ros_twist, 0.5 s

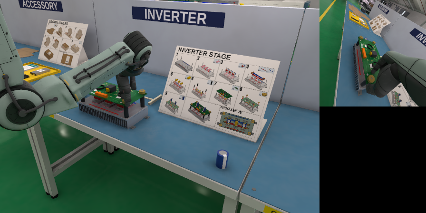R 489 13 124, 3 4 -100, 60 80 5, 23, tips 19 27 148, 21 86 151, 8 53 89, -14 48 80. Base. Camera -118 -542 517, 74 49 -46, 55 -84 0

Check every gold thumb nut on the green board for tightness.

twist: {linear: {x: 0.004, y: -0.004, z: 0.000}, angular: {x: 0.00, y: 0.00, z: 0.00}}
gripper: {position: 0.021}
thumb: {thumb_x: 0.002, thumb_y: 0.002, thumb_z: 0.002}
index: {index_x: -0.003, index_y: 0.001, index_z: 0.000}
middle: {middle_x: 0.000, middle_y: 0.000, middle_z: 0.000}
ring: {ring_x: 0.000, ring_y: 0.000, ring_z: 0.000}
cmd_vel: {linear: {x: 0.000, y: 0.000}, angular: {z: 0.000}}
